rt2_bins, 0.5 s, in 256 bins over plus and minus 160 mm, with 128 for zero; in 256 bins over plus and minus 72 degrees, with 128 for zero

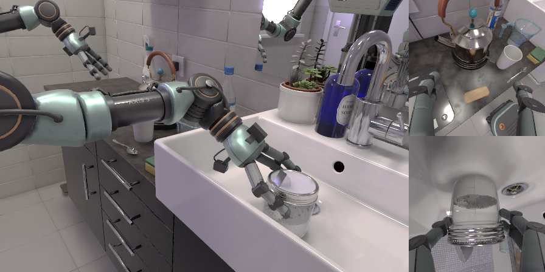R 549 -511 858, 32 -75 -58, 91 40 -2, 83, tips 0 -52 145, 12 47 146, -12 48 146. L 526 253 914, 51 -42 -75, -56 -83 8, 126, tips 0 75 145, 12 -74 147, -12 -74 147. Camera 138 -742 1156, 60 69 -41, 77 -63 7

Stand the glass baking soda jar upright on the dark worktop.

0 128 128 128 128 128 128 127 128 152 125 128 109 126 128 107 126 128 128 128 128 128 128 0 128 128 128 128 128 128 128 128 128
